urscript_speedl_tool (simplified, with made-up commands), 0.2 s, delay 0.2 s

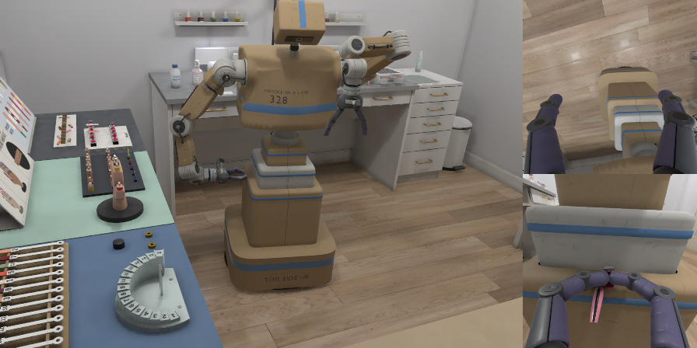R -19 912 1896, 97 5 22, 22 0 -98, 0, tips 0 -9 130, 0 6 131. L 342 565 1576, 0 100 0, -99 0 -17, 126, tips 0 75 146, 0 -74 147. Base. Camera 1412, 2 43 90, 100 -5 0

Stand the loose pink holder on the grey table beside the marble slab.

right: speedl(in_tool([0.000, -0.006, -0.005, 0.00, 0.00, 0.00]), a=5)
right: rq_move(255)
right: set_thumb([0.000, 0.000, 0.000])
right: set_index([0.000, 0.000, 0.000])
left: speedl(in_tool([0.000, 0.000, 0.000, 0.00, 0.00, 0.00]), a=5)
left: rq_move(0)
left: set_thumb([0.000, 0.000, 0.000])
left: set_index([0.000, 0.000, 0.000])
set_base([0.000, 0.000, 0.00])
